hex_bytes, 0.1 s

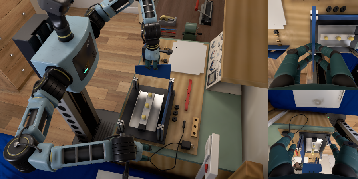R -69 786 297, 6 95 32, -98 0 18, 100, tips 18 -58 131, 19 58 131, -19 58 131, -19 -58 131. L 28 770 728, 1 100 2, -28 2 -96, 0, tips 19 8 130, 19 -6 131, -19 -6 130, -19 8 130. Base. Camera 1793, -7 79 61, 100 9 0

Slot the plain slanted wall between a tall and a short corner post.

8008008008008008001C680080080080080080080080080080080080080480381B80A7F2800FFF800800800800800800800800800800800800800800800
